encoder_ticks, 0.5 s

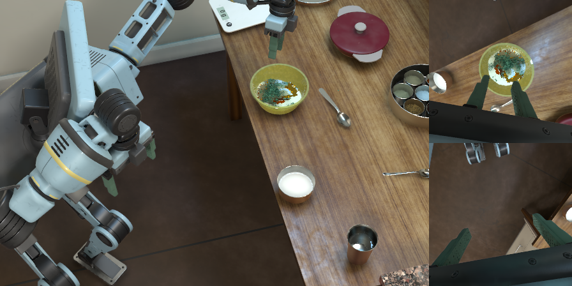R joints 170 1 -78 64 -54 115 -103, 431 32 368, 0 0 -100, 0 100 0, 110. L joints 57 112 -14 74 123 -102 -2, 373 643 193, 7 -25 -97, -26 93 -26, 40. Torso joints 218. Camera 1145 -489 1651, -39 44 -81, 77 63 -4
3977,2055,1158,2782,1429,3358,871,110,2701,3317,1894,2890,3449,882,2030,40,218

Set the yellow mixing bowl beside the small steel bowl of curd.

3976,2056,1158,2783,1429,3357,872,110,2603,3216,1924,2677,3413,885,1921,40,218
